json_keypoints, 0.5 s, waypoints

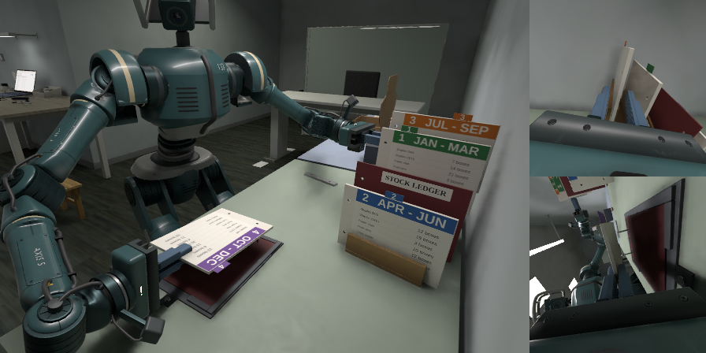R 443 -290 73, -21 97 -11, 2 -10 -99, 5. L 587 226 211, 100 2 0, 2 -100 0, 28. Base. Camera 849 -502 410, -64 66 -39, 72 70 1
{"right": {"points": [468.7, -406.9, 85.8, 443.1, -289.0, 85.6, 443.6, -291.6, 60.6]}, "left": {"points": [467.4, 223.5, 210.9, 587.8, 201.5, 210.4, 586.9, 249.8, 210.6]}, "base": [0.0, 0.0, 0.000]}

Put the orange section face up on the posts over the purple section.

{"right": {"points": [466.9, -404.8, 78.3, 442.4, -287.2, 69.5, 443.0, -290.3, 49.8]}, "left": {"points": [471.0, 223.5, 210.1, 591.2, 215.4, 210.3, 590.8, 235.7, 210.4]}}
